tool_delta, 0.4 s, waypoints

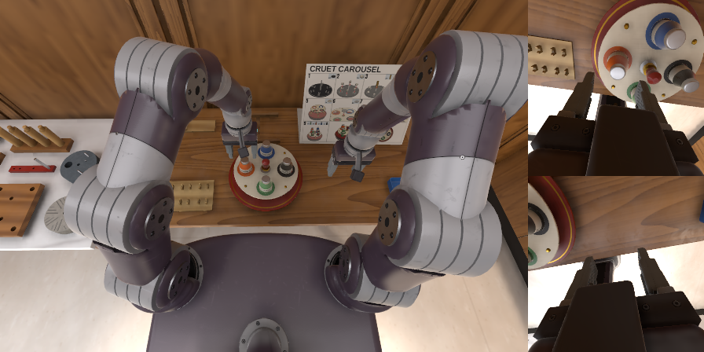R 233 638 355, 0 100 1, 100 0 0, 62. L -67 643 422, 0 100 0, 100 0 -1, 62. Base. Head 0 62. Camera 836, 0 88 47, 100 0 0

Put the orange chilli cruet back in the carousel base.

R501500500500499500500 L465427480500499500500 B500500500
